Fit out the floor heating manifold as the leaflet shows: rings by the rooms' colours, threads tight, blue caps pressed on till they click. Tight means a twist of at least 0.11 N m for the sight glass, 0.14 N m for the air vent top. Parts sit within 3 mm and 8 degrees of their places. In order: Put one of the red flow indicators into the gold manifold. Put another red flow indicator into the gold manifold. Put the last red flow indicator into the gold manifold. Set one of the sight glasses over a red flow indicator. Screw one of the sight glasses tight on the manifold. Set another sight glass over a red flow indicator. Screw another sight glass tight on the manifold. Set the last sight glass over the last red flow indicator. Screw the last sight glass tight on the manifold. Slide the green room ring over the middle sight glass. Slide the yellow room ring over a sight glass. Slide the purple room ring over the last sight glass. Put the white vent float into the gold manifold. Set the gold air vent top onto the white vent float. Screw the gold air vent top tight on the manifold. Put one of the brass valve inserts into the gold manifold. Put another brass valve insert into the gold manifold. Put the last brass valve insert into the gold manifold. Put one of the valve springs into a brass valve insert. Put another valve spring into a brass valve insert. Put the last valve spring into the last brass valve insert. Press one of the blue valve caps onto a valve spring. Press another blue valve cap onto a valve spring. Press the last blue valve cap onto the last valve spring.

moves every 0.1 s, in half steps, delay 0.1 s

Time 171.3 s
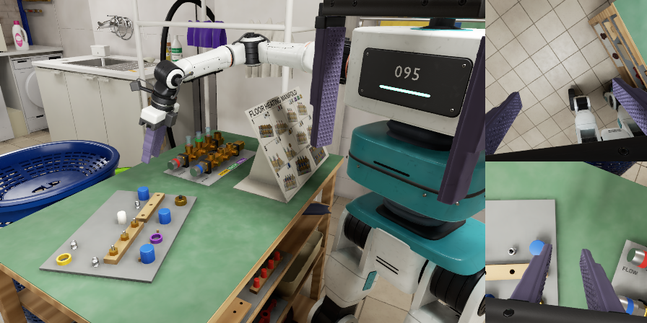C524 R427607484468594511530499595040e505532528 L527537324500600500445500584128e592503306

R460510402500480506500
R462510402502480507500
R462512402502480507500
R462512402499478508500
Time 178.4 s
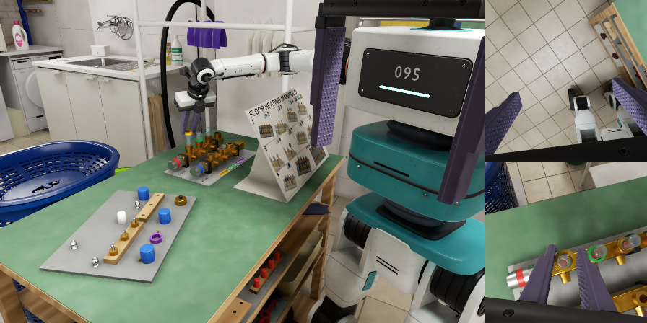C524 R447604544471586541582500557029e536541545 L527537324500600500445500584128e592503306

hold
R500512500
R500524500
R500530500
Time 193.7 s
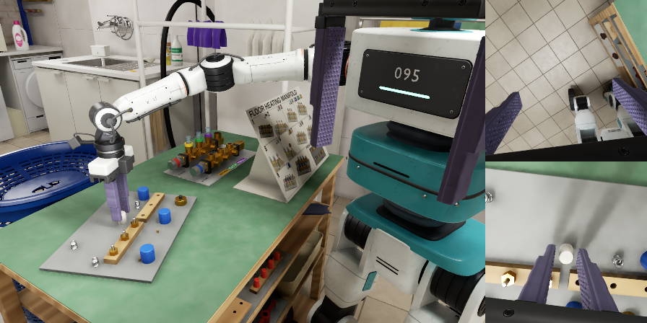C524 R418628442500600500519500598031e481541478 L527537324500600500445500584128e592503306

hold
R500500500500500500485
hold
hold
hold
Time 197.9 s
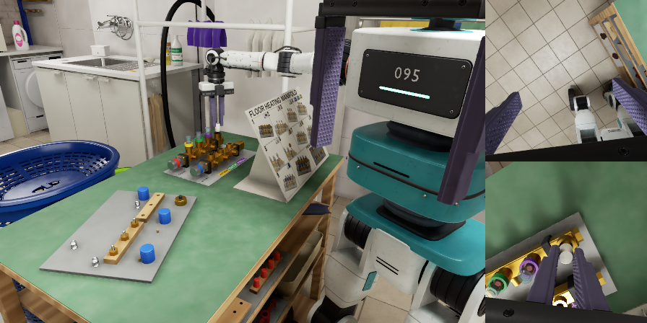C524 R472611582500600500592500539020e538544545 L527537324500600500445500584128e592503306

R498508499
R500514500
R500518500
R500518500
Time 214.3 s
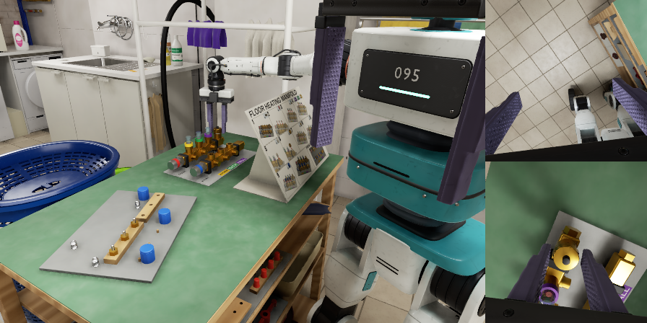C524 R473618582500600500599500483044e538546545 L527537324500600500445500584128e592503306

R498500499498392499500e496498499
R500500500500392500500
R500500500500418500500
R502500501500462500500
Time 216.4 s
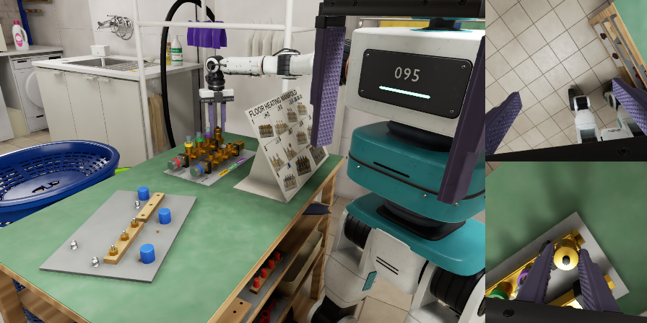C524 R472618582500600500599500517034e537545545 L527537324500600500445500584128e592503306

R500500500502606501500
R500500500502606501500e502506501
R500500500500608500500
R500500500500608500500e501508498
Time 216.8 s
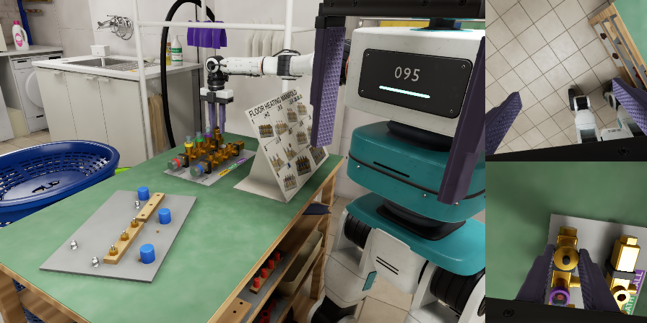C524 R472618582500600500580500440034e537546544 L527537324500600500445500584128e592503306

R500500500502606501500
R500500500502606501500e503508499
R500500500502608501500
R500500500502608501500
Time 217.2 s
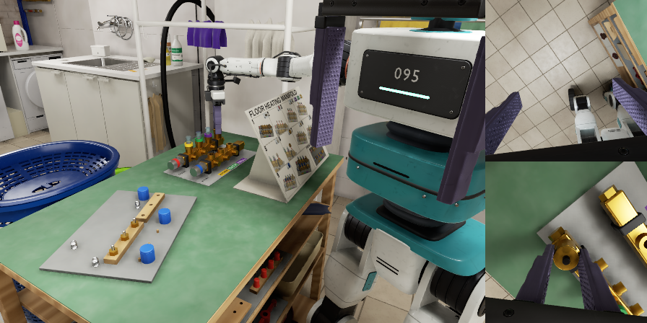C524 R472618582500600500510500401034e537548544 L527537324500600500445500584128e592503306

R500500500502606501500e500508500
R500500500500606500500
R500500500500608500500e499510497
R500500500501608498500
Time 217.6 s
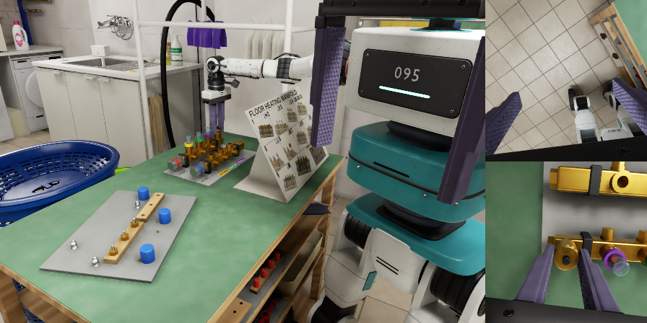C524 R472618582500600500434500425034e537549544 L527537324500600500445500584128e592503306

R500500500501606498500e500508496
R500500500500606500500
R500500500500608500500
R500500500501608498500e498510495
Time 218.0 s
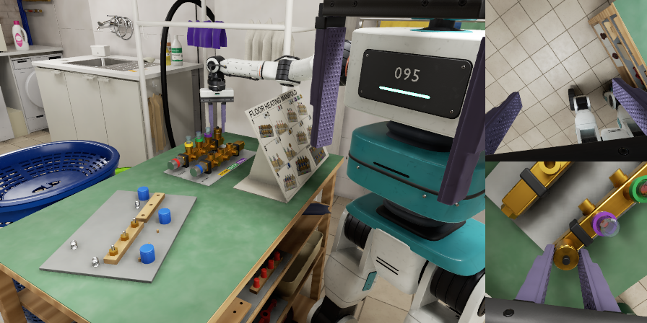C524 R472618582500600500400500497034e537551543 L527537324500600500445500584128e592503306

R498500499501606498500
R498500499500606500500
R498500499500608500500e497508497
R500500500500608500500
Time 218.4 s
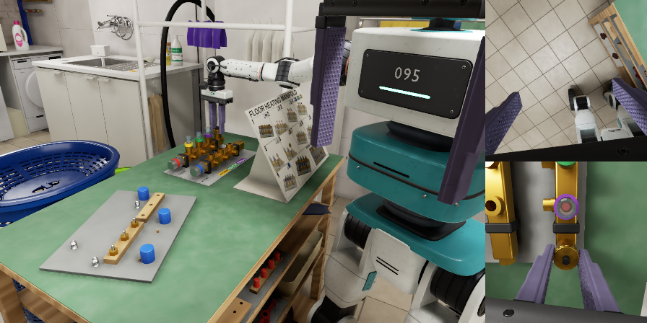C524 R472618582500600500429500571034e537552543 L527537324500600500445500584128e592503306

R498500499500606500500e493512495
R498500499500606500500
R498500499500582500500
R498500499500540500500
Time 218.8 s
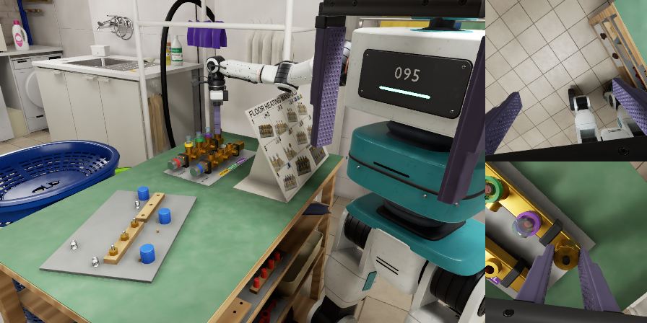C524 R473618582500600500504500600034e536555542 L527537324500600500445500584128e592503306

hold
hold
R498500499500498500514
R498500499500498500510
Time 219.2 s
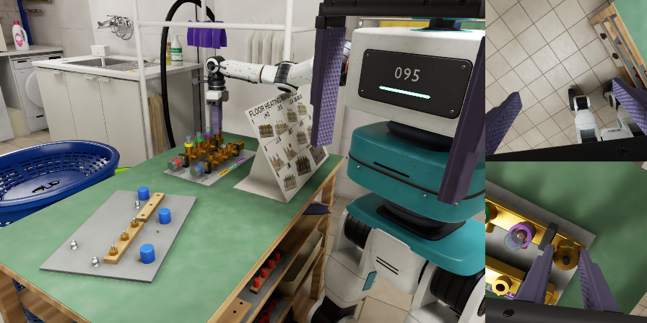C524 R473618582500600500522500598034e536555542 L527537324500600500445500584128e592503306

hold
R500500500
hold
hold
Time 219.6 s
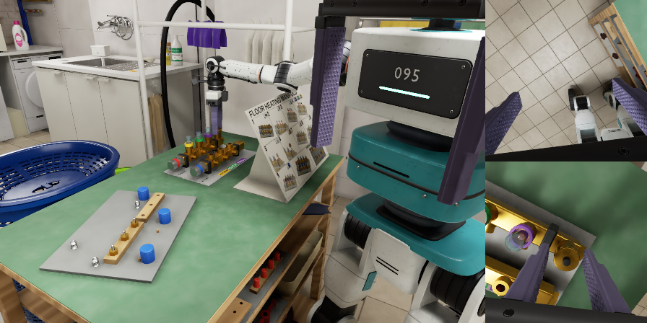C524 R472618582500600500521500598044e536555542 L527537324500600500445500584128e592503306

R500500500500492500500
R500500500500456500500e500500500
R500500500500414500500
R500500500500396500500
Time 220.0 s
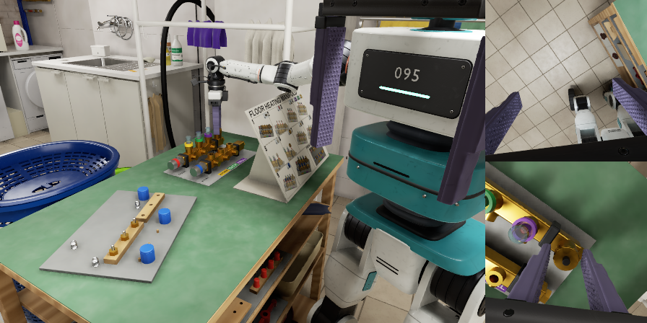C524 R472618582500600500497500600044e536555542 L527537324500600500445500584128e592503306

R500500500500394500500e501494503
R500500500500392500500
R500500500500392500500
R500498500500394500500e501492503
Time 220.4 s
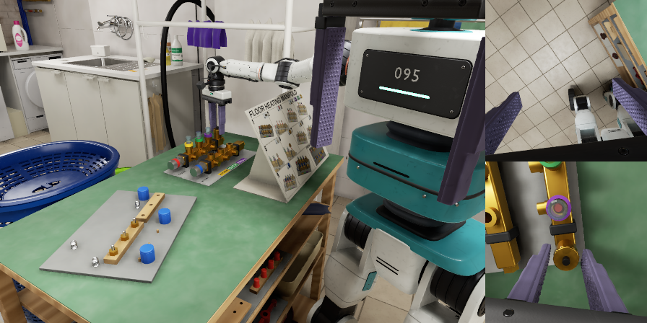C524 R472618582500600500425500566044e536553543 L527537324500600500445500584128e592503306

R500500500500394500500
R500500500500392500500e501496503
R500500500500392500500
R498500499499394502500
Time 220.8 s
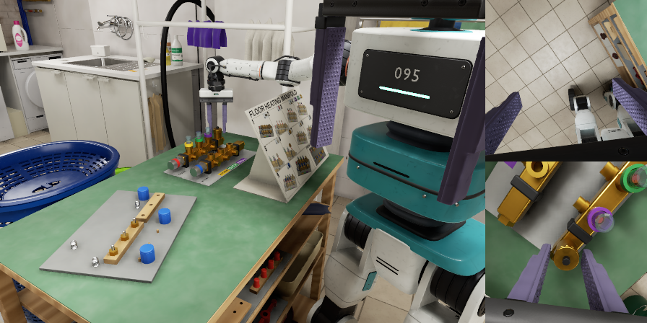C524 R472618582501600500401501490044e537551543 L527537324500600500445500584128e592503306

R500500500500394500500e499496502
R499500502500392500500
R500500500500392500500
R502500501500394500500e501494503
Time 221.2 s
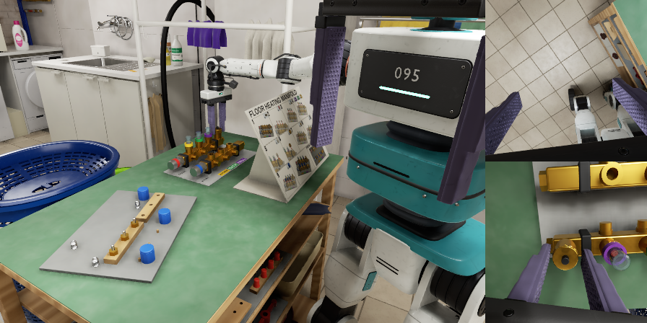C524 R472618582500600500440500420044e537549544 L527537324500600500445500584128e592503306

R500500500498394499500
R500500500498394499500e498496499
R500500500500392500500
R500500500500392500500e502498501
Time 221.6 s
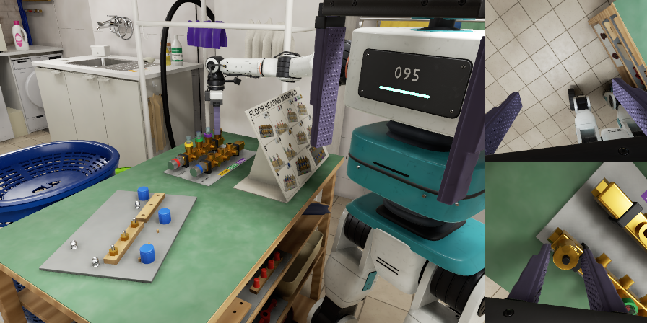C524 R472618582500600500517500401044e537548544 L527537324500600500445500584128e592503306

R500500500500392500500
R500500500500394500500
R500500500500394500500e499496502
R500500500498392499500
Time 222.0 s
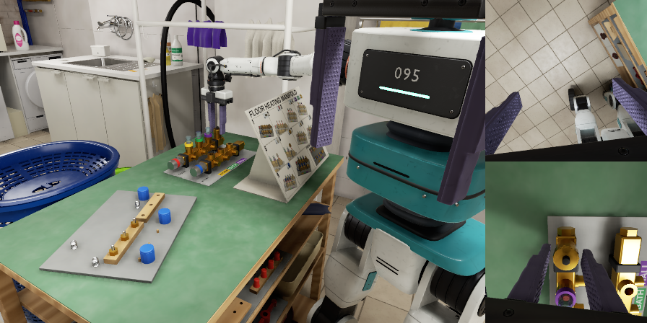C524 R472618582500600501584500445044e538546544 L527537324500600500445500584128e592503306

R500500500498392499500e501498498
R500500500500394500500
R500500500500394500500
R500500500500392500500e500498500
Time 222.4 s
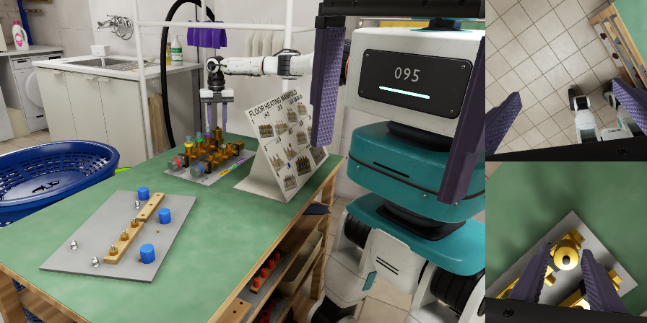C524 R472618582500600500597500524044e537546545 L527537324500600500445500584128e592503306

R500500500500400500500
R500500500500440500500
R500498500500480500500
hold
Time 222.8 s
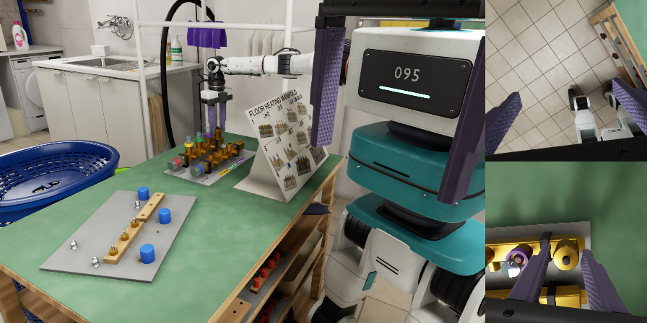C524 R472618582500600500568500573044e538545545 L527537324500600500445500584128e592503306

R500500500
R500502500500500500460
R500500500500500500460
R500500500500500500460
hold
R500500500500500500467
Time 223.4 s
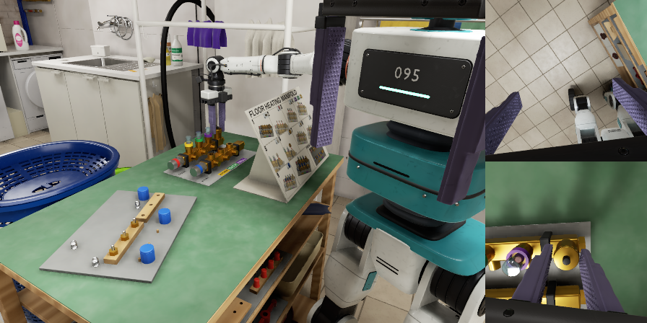C524 R472618582500600500567500574034e538545545 L527537324500600500445500584128e592503306

hold
R500500500500508500500
R500500500500546500500e498506499
R500500500500586500500
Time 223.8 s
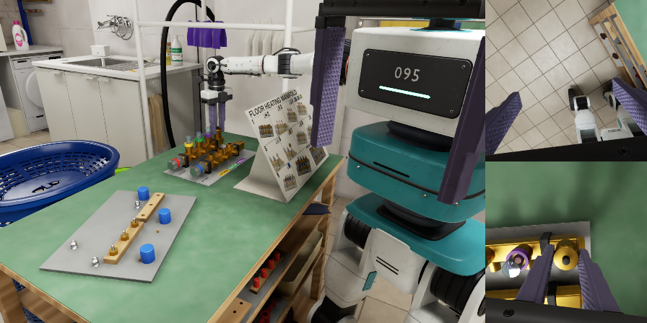C524 R472618582500600500573500569034e538545545 L527537324500600500445500584128e592503306

R500500500500604500500e498506499
R500500500500606500500
R500500500500606500500
R500500500500608500500e498506499
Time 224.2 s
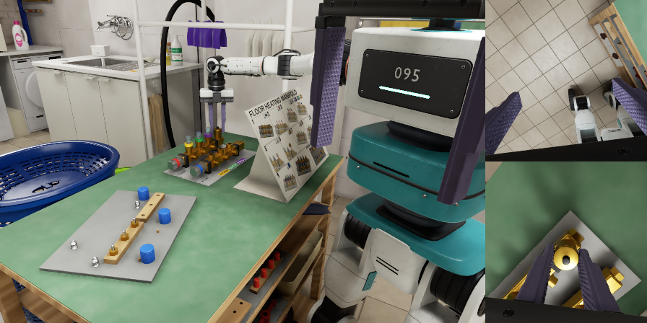C524 R472618582500600500600500498034e538546545 L527537324500600500445500584128e592503306

R500500500500608500500
R500500500500608500500
R500500500500606500500e501506498
R500500500500606500500
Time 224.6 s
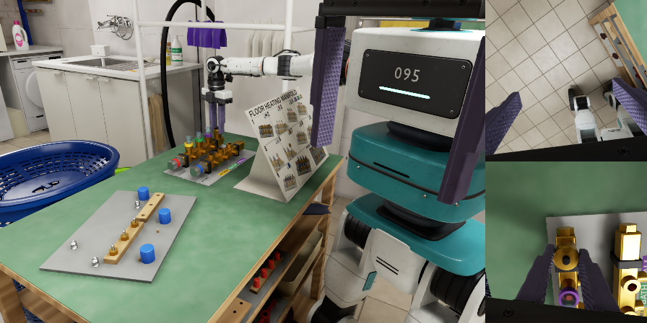C524 R472618582500600500566500425034e537546544 L527537324500600500445500584128e592503306

R500500500500608500500e499510497
R500500500500608500500
R500500500500608500500
R500500500500606500500e498506499
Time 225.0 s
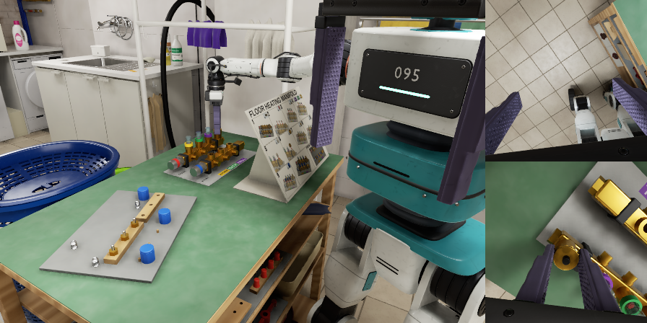C524 R472618582500600500490500400034e537548544 L527537324500600500445500584128e592503306

R500500500500606500500
R500500500500608500500e499510497
R500500500500608500500
R500500500500608500500
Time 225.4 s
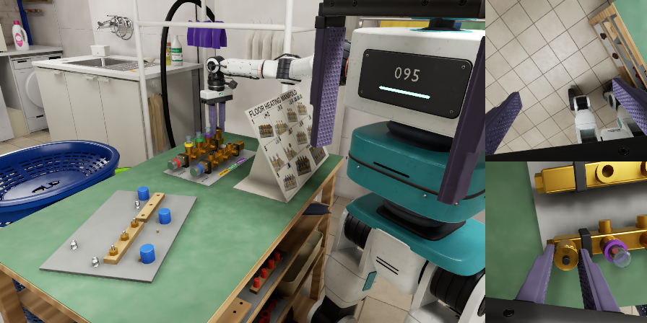C524 R472618582500600500420500439034e537549544 L527537324500600500445500584128e592503306

R500500500500606500500e496508499
R500500500500606500500
R500500500500608500500e497512497
R500500500500608500500
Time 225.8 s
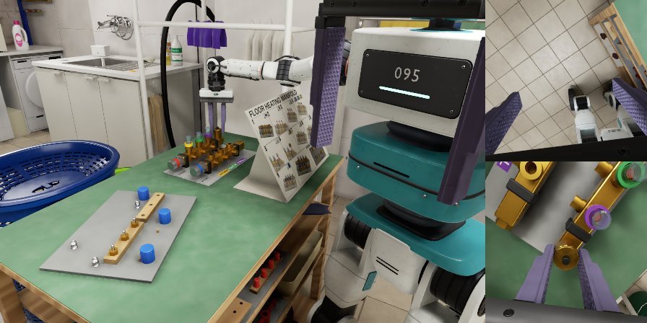C524 R472618582500600500401500517034e537551543 L527537324500600500445500584128e592503306

R500500500500608500500
R500500500500606500500e494508498
R500500500500606500500
R500500500500608500500e495512496
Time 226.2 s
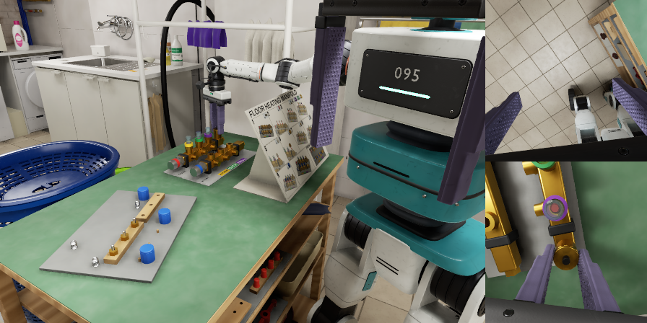C524 R472618582500600500445500584034e537553543 L527537324500600500445500584128e592503306

R500500500500608500500
R500500500500600500500
R500500500500562500500
hold
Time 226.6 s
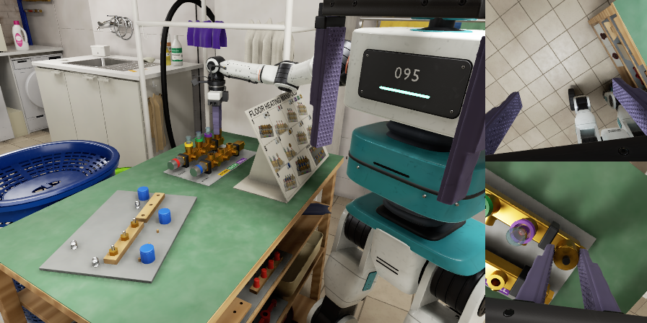C524 R472618582500600500517500598034e536555542 L527537324500600500445500584128e592503306

hold
R500500500500500500500
R500500500500500500514
R500500500500500500510
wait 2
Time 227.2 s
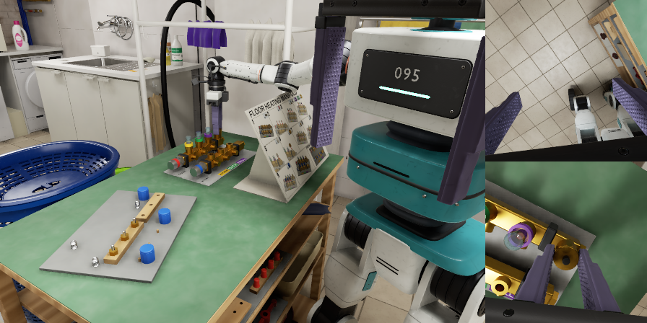C524 R472618582500600500521500598034e536555542 L527537324500600500445500584128e592503306

hold
hold
R500500500500492500500
R500500500500454500500e500500500
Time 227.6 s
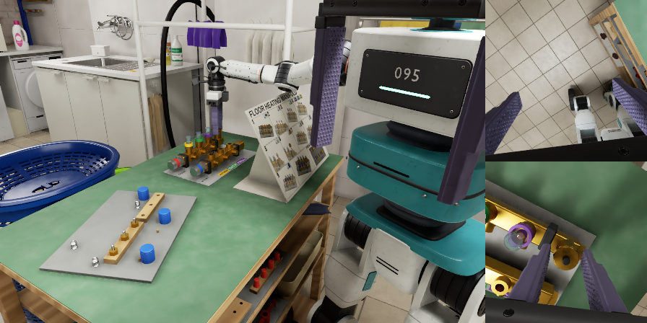C524 R472618582500600500520500598044e536555542 L527537324500600500445500584128e592503306

R500500500500414500500
R500500500500398500500e501494503
R500500500500394500500
R498500499500392500500
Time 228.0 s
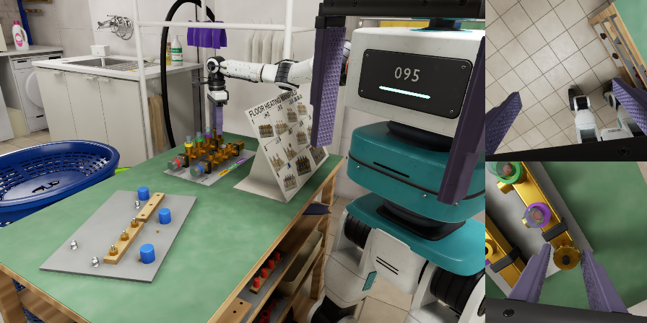C524 R472618582500600500458500591044e536554542 L527537324500600500445500584128e592503306

R500500500500392500500e501492503
R500500500500394500500
R500500500500394500500e501494503
R500500500500392500500
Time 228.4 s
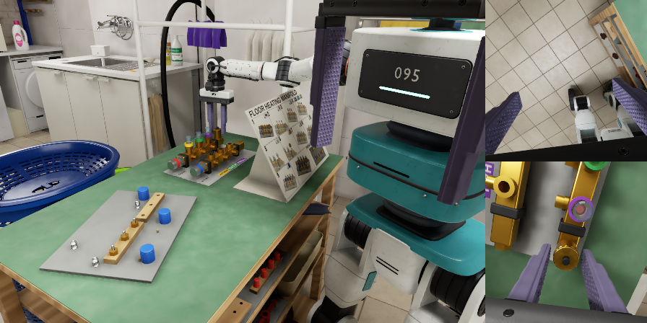C524 R472618582500600500405500531044e537551543 L527537324500600500445500584128e592503306

R500500500500392500500e504494501
R500500500500394500500
R500500500500394500500e502498501
R500500500500392500500
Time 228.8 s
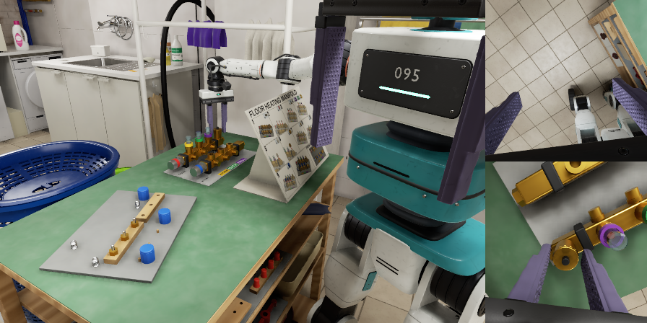C524 R472618582500600500413500451044e537550544 L527537324500600500445500584128e592503306

R500500500500392500500
R500500500500394500500e499496502
R500500500498394499500
R500500500498394499500
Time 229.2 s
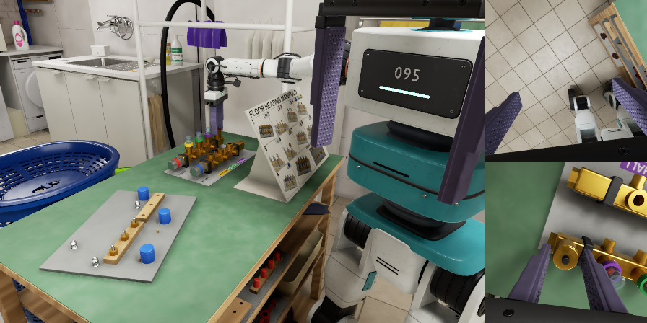C524 R472618582500600500476500403044e537548544 L527537324500600500445500584128e592503306

R500500500500392500500e504494501
R500500500500392500500
R500500500500394500500e499498502
R500500500500394500500
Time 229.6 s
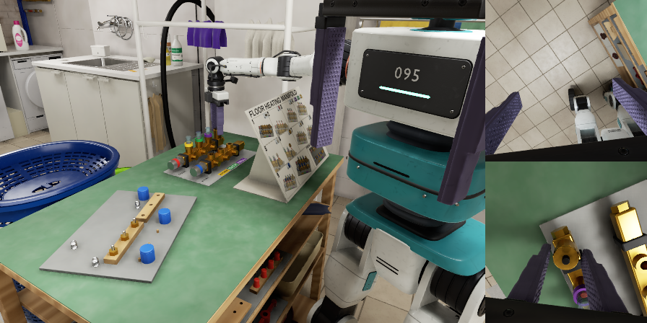C524 R472618582500600500555500417044e537547544 L527537324500600500445500584128e592503306

R500500500498392499500e498498499
R500500500498392499500
R500500500500394500500
R500500500500394500500e500498500
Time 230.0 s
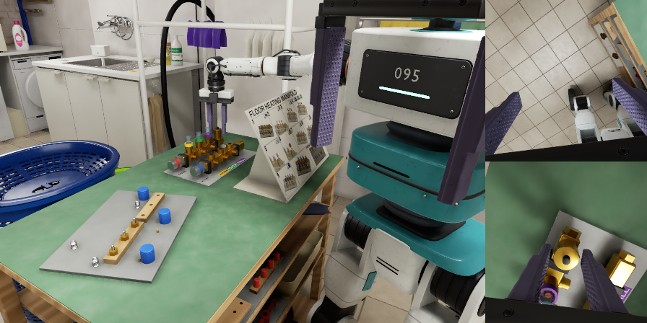C524 R472618582500600500599500484044e537546544 L527537324500600500445500584128e592503306

R500500500500392500500
R500500500500392500500
R500500500500402500500e497500501
R498498499500440500500
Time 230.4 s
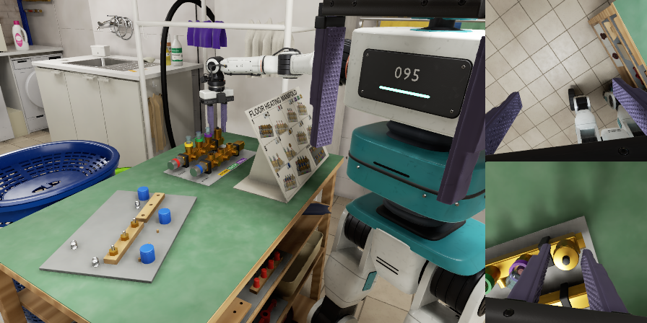C524 R472618582500600500580500560044e538545545 L527537324500600500445500584128e592503306

R500500500500478500500
hold
hold
R500500500500502500460
R500500500500502500460
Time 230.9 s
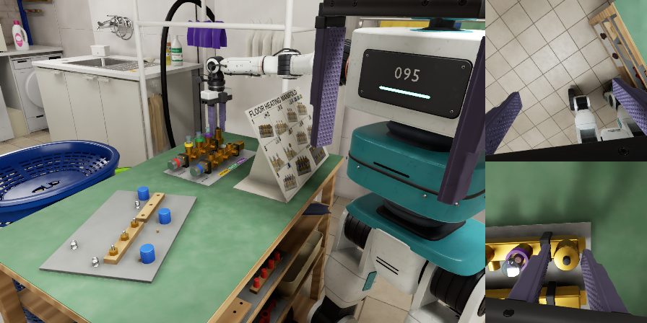C524 R472618582500600500567500574044e538545545 L527537324500600500445500584128e592503306

R500500500500500500460
R500500500500500500466
R500500500500508500500
R500500500500544500500
